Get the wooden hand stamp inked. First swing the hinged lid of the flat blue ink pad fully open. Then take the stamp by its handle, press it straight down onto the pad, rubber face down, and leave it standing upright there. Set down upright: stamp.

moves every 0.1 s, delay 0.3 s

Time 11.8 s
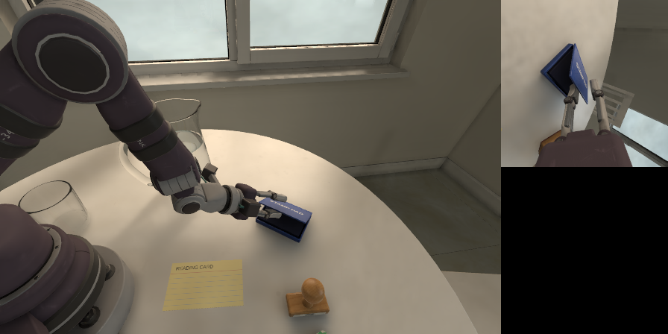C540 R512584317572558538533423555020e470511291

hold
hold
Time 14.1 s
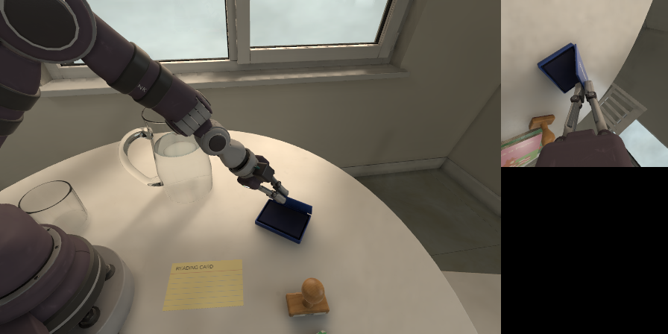C540 R514580321557581515544455578002e463505295

R505497512480499512500
R506498512481500511500
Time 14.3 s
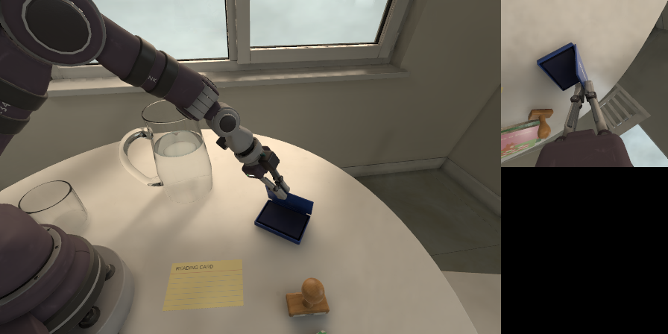C540 R515579322552586505545467583002e462506298

R506499512483500510500
R503499510487500507500
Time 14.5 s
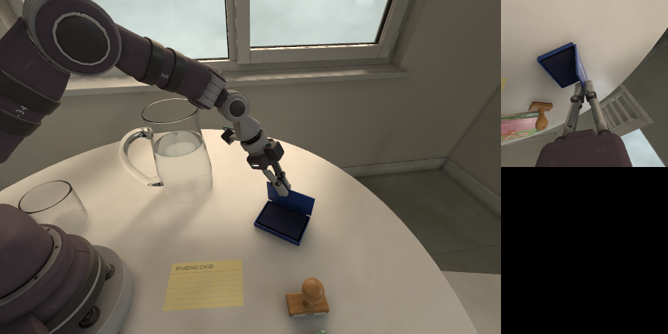C540 R516578324546589495547481586002e463509302

R500499507492499504510
R499499504497499502507
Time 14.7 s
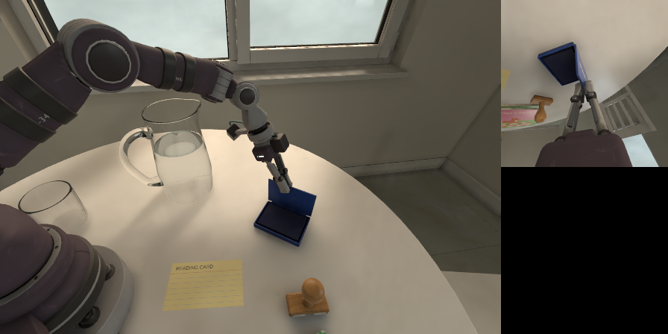C540 R517578326540590485548493588002e463515307

hold
hold
